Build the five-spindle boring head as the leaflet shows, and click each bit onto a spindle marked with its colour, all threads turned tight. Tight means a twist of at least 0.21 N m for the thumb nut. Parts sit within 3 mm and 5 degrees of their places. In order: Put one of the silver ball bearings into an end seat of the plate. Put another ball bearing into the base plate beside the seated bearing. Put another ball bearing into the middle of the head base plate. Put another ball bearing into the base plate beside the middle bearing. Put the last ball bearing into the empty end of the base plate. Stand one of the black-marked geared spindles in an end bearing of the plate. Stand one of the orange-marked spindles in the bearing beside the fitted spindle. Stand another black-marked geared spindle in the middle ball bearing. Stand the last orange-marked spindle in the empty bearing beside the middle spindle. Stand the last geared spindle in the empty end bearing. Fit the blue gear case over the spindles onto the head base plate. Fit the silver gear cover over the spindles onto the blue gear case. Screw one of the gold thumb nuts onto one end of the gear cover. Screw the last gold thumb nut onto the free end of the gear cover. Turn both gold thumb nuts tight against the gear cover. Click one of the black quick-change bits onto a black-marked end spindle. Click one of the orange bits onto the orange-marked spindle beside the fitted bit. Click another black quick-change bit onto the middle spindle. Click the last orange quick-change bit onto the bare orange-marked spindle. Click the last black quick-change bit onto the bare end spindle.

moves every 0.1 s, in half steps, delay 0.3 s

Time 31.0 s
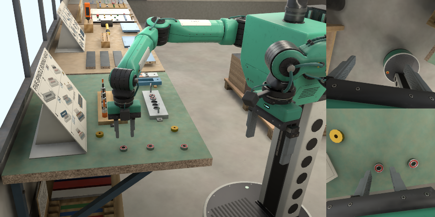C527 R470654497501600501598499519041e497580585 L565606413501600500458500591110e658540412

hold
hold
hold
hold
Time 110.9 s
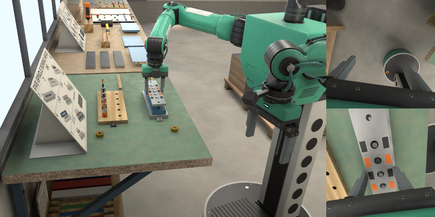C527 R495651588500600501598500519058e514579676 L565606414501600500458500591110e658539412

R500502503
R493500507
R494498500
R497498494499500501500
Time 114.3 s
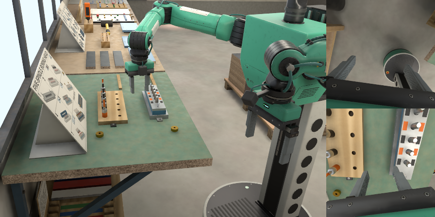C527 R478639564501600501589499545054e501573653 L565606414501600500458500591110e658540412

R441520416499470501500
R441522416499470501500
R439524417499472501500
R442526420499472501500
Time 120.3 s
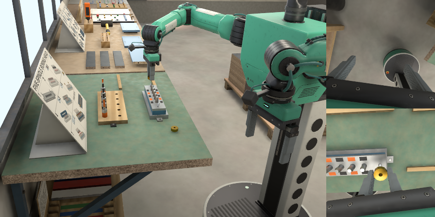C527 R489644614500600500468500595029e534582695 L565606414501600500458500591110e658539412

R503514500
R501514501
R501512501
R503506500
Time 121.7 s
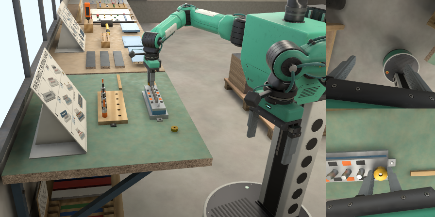C527 R490651614500600500468500595029e533583695 L566606413501600500456500590110e658540412

L532506479503480503500e534522499
Re497492497 L535510479504478504500e537530496
L538516479505476503500e540536497
L538520479508474503500e540542497
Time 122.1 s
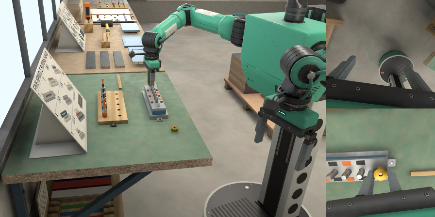C527 R490651614500600500468500595029e533583695 L572607408498600503445497583110e665543411

L536524484510474505500e540548497
L532530490511474503500e536556495
L529536496514472504500e530564495
L520540501514474504500e529566496
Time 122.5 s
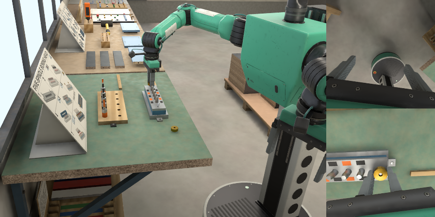C527 R490651614500600500468500595029e533582695 L579611404494600507430490571110e674552410

L512544511515476502500e520568495
L503548519518476502500
L494548527518478502500e502582490
L482548537518482502500e490584495
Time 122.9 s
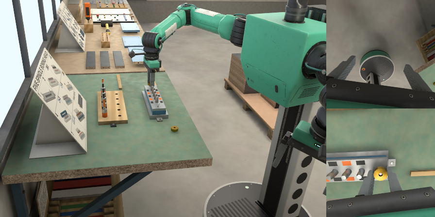C527 R490651614500600500468500595029e533582695 L584619403488598516418481554110e682567409

L470546548518486500500e476590492
L460544554518488500500e464596492
L448536562518490500500e448590493
L441532572517494498500e437578492
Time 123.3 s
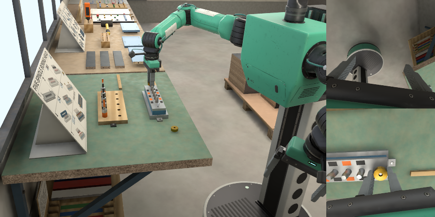C527 R490651614500600500468500595029e533582695 L582631409484595528411474537110e683584408

L433520578513498496500e424570493
L430512584510500496500e412562495
L427504589509502498500e408548496
L428498594504504496500e400538499
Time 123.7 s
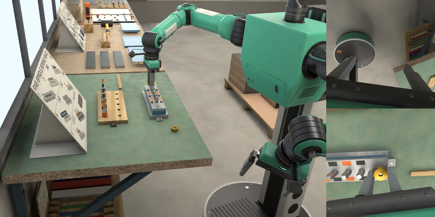C527 R490651614500600500468500595029e533582695 L570639424483590539408471528110e672603406

L432490595502506496500e394526501
L436486597499508496500e394514504
L444482596496510496500e389502508
L449480593490510495500e393490510
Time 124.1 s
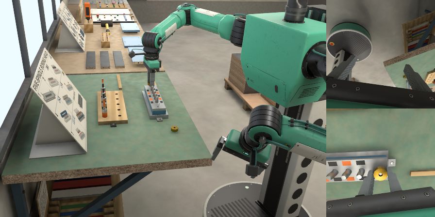C527 R490651614500600500468500595029e533582695 L553640444487589544408473528110e652614406

L455478588488508495500e396480513
L463478584486508496500e401474516
L471480579485508495500e407468519
L476482572482506495500e414464521
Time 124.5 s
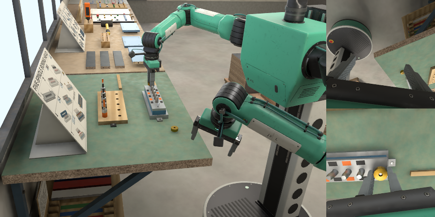C527 R490651614500600500468500595029e533582695 L541636464494592540409479536110e628615407

L481484563479506497500e419460524
L486486556480506499500e428458524
L490486549480504499500e436460525
L492488542482504500500e445456522
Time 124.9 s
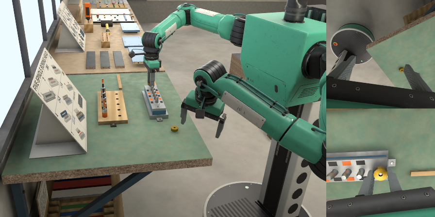C527 R490651614500600500468500595029e533582695 L534632481500596527411487543110e607607411

L494490535482504500500e454460520
L496492528484502501500e459468523
L497492521487500501500e468470521
L501494516489500502500e475474517
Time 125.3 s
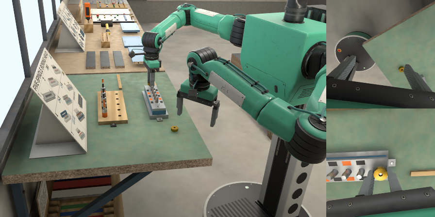C527 R490651614500600500468500595029e533582695 L532630491501599512412495548110e593598417

L499496511491500502500e482478510
L500496508494502500500
L501496504497500500500
L501496501499500501500
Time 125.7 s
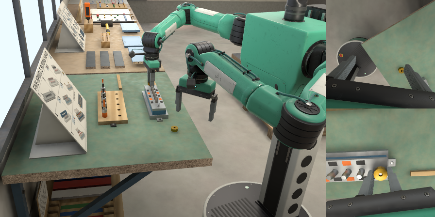C527 R490651614500600500468500595029e533581695 L531629496500600502413499549110e585591421

hold
hold
hold
hold
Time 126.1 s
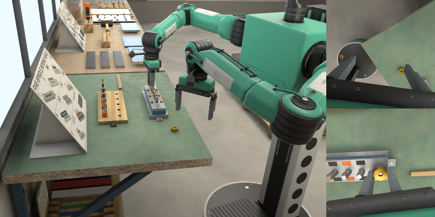C527 R490651614500600500468500595029e533582695 L531628497500600500413500549110e583589422

L504498499
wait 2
L501500501500500500491
L498506513
L490514528500500500478
L480526550
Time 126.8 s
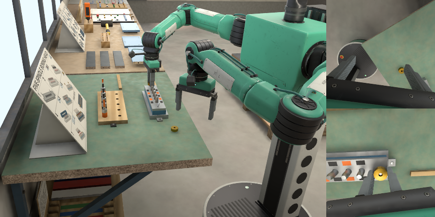C527 R490651614500600500468500595029e533582695 L531628497500600500413500549110e583589422

L474536567500500500477
L472542576
L470544578501500501485
L470546578
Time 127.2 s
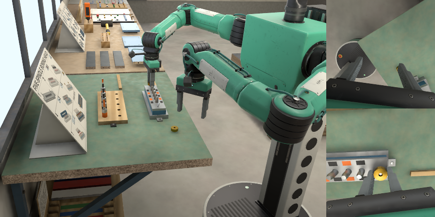C527 R490651614500600500468500595029e533582695 L528632503500600500413500549080e578590426

L470548575
L474552567e461520559
L480556556e472524549
L487548533
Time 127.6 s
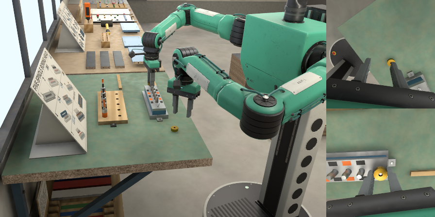C527 R490651614500600500468500595029e533582695 L522642520500600500413500549044e567596440

L495536512
L501520501
hold
hold
